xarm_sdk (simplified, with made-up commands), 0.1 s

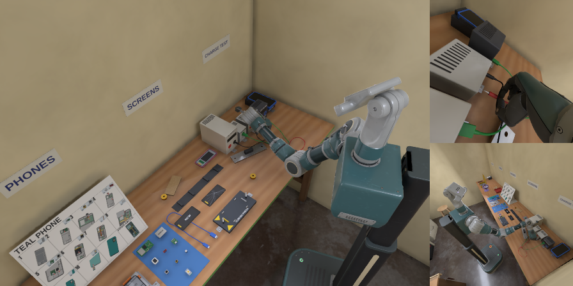R 481 -483 37, 2 0 -100, -44 -90 -1, 0, tips 17 37 107, 19 52 109, 7 44 67, -10 41 60, -22 41 54. Base. Camera 211 694 1226, 29 -63 -72, -93 -35 -7
arm.set_servo_cartesian([481.3, -482.8, 37.3, -179.5, -0.9, -26.3])
arm.set_gripper_position(0)
arm.move_thumb(17.1, 37.1, 106.8)
arm.move_index(19.4, 51.9, 108.6)
arm.move_middle(6.7, 44.0, 67.4)
arm.move_ring(-9.8, 41.1, 60.1)
arm.move_little(-21.7, 40.6, 54.3)
base.move(0.0, 0.0, 0.0)

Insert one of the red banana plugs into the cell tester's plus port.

arm.set_servo_cartesian([488.9, -485.8, 38.4, -179.3, -1.9, -24.8])
arm.move_thumb(18.0, 41.3, 104.7)
arm.move_index(20.0, 47.9, 106.4)
arm.move_middle(6.8, 44.0, 67.5)
arm.move_ring(-9.9, 41.0, 60.2)
arm.move_little(-21.0, 40.6, 53.8)
base.move(0.1, 0.0, 0.0)
